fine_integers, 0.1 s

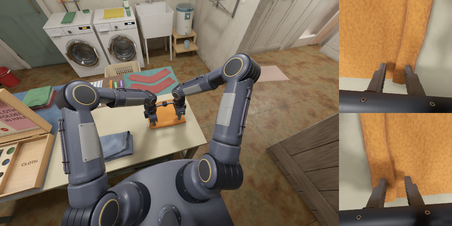R 460 -203 855, -7 0 -100, 100 0 -7, 32. L 460 -33 854, -7 0 -100, -100 0 7, 32. Base. Head -16 56. Camera 42 -21 1556, 54 -16 -83, -28 -96 0
45983,-20338,85468,-21874,-21855,694,3182,46005,-3321,85408,21837,-21890,-753,3200,0,0,0,-2824,9709

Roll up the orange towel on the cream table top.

46052,-20333,85461,-21880,-21857,687,3180,46133,-3391,85433,21851,-21884,-737,3197,-4,16,0,-2824,9709
